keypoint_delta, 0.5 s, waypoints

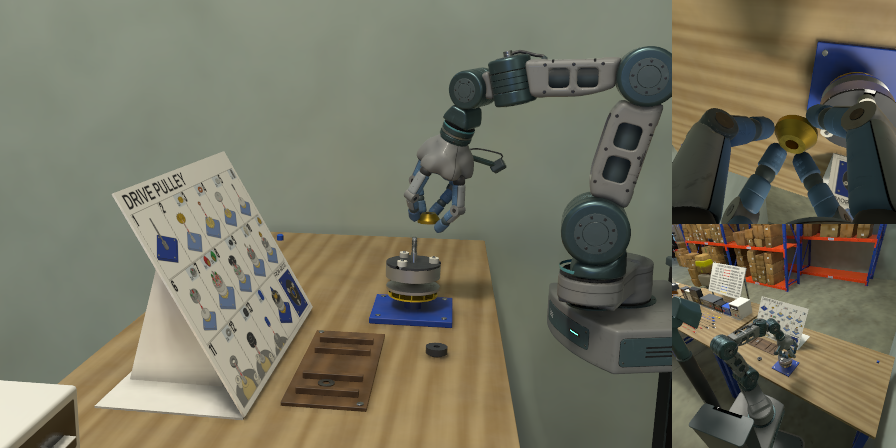R 177 289 1504, -27 91 31, -75 1 -66, 34, tips 0 -27 158, 43 0 160, 0 27 158, -10 0 156. Base. Camera 473, 0 21 98, 100 -1 0

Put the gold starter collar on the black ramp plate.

R464500433513500501511500519t500500500i490500498m500500500r510500495 B500500499
